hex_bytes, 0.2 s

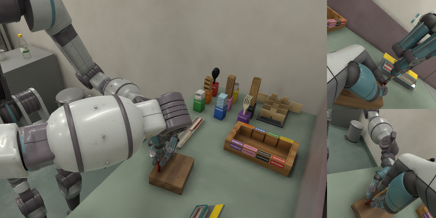R -18 553 556, 2 100 1, -15 -1 99, 5, tips 21 40 153, 24 76 155, 9 54 93. L -15 621 565, -21 35 -91, -97 1 22, 0, tips 22 -46 153, 25 -69 155, 9 -56 78. Camera 706, 0 58 81, 100 0 0

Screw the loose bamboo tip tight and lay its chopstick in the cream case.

8078068077FC803309F748008008008008008008008008007FF8007FE801800800FFF800800800800800800800800800
